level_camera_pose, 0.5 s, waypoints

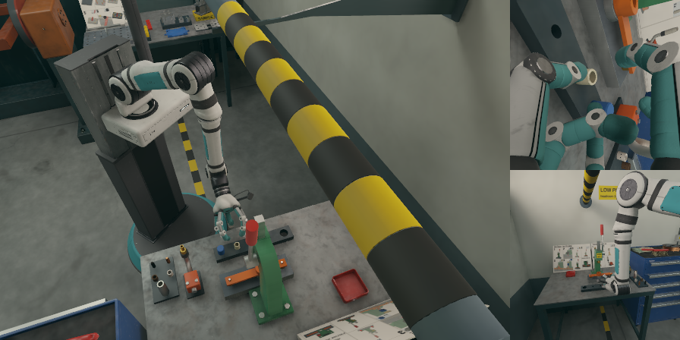R -103 1001 610, 28 47 -84, -86 -27 -43, 58, tips 0 -26 147, 42 -14 147, 35 48 147, -15 20 146, 20 7 93. Base. Camera 1065, -2 73 68, 100 3 0
R474750402528547416414473457058t500500500i500500500m500500500r500500500l500500500 B500500500

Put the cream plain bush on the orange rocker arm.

R476754396528547416414473457058r500501500l500500501
